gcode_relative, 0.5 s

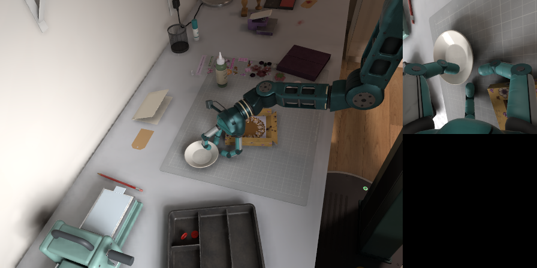R 488 138 763, 41 42 -81, -56 -59 -58, 40, tips 0 -30 137, 23 13 136, -25 14 136. Camera 228 733 1596, 29 -59 -75, -94 -33 -11

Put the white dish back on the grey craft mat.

G91 G1 X-0.9 Y-0.8 Z5.0 A-0.3 B0.4 C0.0 S47.3
M100 (thumb) 0.0 1.2 0.1
M100 (index) -5.1 -3.0 0.6
M100 (middle) 4.6 -2.4 0.4
